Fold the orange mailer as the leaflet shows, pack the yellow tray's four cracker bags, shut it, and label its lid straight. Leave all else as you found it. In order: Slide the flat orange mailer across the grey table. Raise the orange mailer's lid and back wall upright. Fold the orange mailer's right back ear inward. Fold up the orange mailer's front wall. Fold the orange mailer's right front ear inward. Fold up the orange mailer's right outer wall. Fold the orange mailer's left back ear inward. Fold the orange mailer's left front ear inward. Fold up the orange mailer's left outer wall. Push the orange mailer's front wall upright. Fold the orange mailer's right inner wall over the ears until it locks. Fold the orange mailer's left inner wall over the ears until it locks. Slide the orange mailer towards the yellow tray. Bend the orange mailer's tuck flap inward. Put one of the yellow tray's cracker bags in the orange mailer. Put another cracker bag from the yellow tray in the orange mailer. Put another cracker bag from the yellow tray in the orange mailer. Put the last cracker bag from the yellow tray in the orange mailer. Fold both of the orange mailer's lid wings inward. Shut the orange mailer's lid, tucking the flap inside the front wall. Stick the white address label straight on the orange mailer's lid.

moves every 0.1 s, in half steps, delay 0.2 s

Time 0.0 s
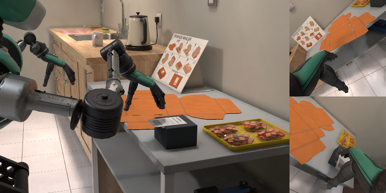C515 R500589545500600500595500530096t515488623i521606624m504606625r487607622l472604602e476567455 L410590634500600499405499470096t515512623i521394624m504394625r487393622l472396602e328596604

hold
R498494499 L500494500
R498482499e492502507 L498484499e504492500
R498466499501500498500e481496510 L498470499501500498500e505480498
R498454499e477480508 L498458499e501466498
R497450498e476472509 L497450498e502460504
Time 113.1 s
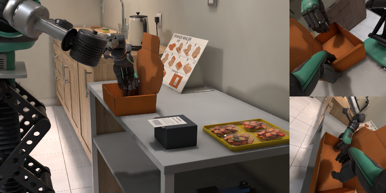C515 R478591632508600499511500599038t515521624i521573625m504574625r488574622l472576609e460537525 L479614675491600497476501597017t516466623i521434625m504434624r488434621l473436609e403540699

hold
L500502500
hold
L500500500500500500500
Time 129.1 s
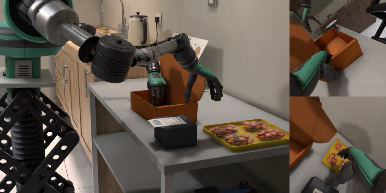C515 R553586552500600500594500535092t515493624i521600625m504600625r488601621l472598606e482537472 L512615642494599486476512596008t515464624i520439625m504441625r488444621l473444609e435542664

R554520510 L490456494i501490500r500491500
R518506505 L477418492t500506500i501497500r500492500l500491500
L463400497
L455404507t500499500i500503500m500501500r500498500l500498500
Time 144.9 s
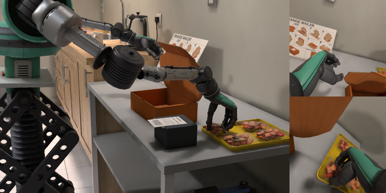C515 R571612557498600499594502533046t514497624i521557624m504558625r488555622l472557610e487546493 L518566671552564444427500432030t515475624i521431625m504431625r488430621l473428609e392520688

R494516494
R494514494t501511501l500499500
R491514495t501511501i500497500m500498500r500498500l500498500
R491514495r500497500l500497500
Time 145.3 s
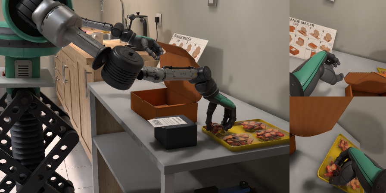C515 R570612557498600500594502533042t514500624i521557624m504558625r488555622l472557610e487546491 L518566671552564444427500432030t515475624i521431625m504431625r488430621l473428609e392520688

R492514493t501508500i500497500m500497500r500496500l500497500
R492514493t502506500i500497500m500497500l500497500
R491512495t501506500i500495500m500495500r500494499l500495500
R493506496t501506500i500494500m500494500
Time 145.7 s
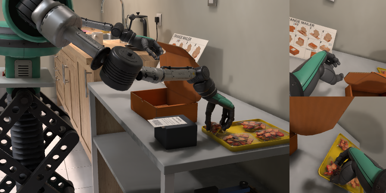C515 R568611556499600500594501533036t514505624i521555625m504556625r487552622l472554610e486547490 L518566671552564444427500432030t515475624i521431625m504431625r488430621l473428609e392520688

R498502496t501506500i500494500m500494500
R499506497t501506500i500494499m500494499
R499512497t501507500i500495498m500495499
R500518500
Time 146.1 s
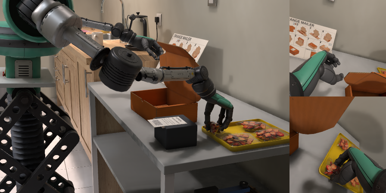C515 R567611556499600500594501533028t515509624i521551626m504551626r487547621l472549610e485547488 L519566671552564444427500432030t515475624i521431625m504431625r488430621l473428609e392520688

R501524498501500498500t501510500i499497499m500497500
Rt501515499i499496499m500497499
Rt502517499i499495498
R501524498t502517499
